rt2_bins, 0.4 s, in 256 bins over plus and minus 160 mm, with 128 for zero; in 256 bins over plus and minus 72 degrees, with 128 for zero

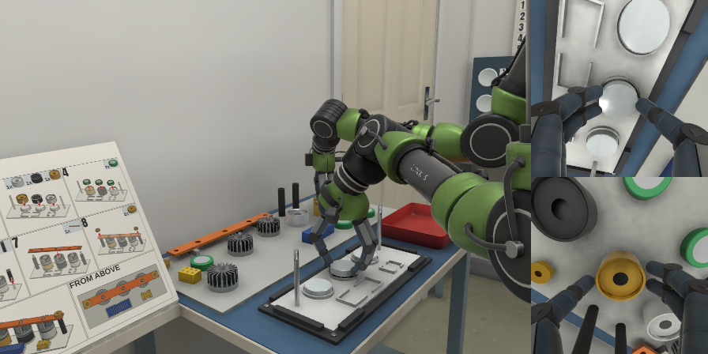R 613 -211 31, 0 0 -100, -74 67 0, 59, tips 0 -38 145, 12 38 147, -12 38 146. L 387 66 29, 0 0 -100, 98 21 0, 37, tips 0 27 144, 12 -27 146, -12 -27 146. Base. Camera 2 701 375, 64 -73 -24, -75 -66 -4

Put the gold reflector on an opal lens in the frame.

0 128 127 126 128 128 128 132 128 124 128 128 131 128 128 131 128 128 128 128 128 128 128 211 128 129 128 128 127 128 128 127 128 128 128 128
